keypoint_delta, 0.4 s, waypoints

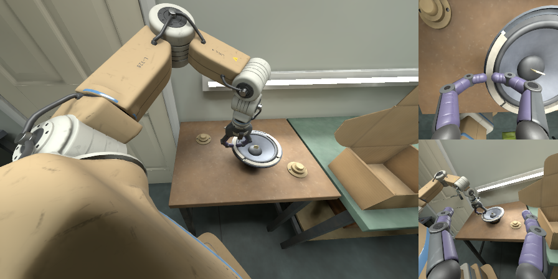R 367 169 25, -32 7 94, 89 36 28, 126, tips 0 -74 146, 0 74 147. L 102 433 390, 0 98 17, 100 -1 6, 7, tips 0 13 130, 0 -10 130. Base. Head 47 45. Camera 524, 0 71 71, 100 0 0

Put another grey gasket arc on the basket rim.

R500500500500500500500500500 L500501500496499499505499500t500500501i500501500
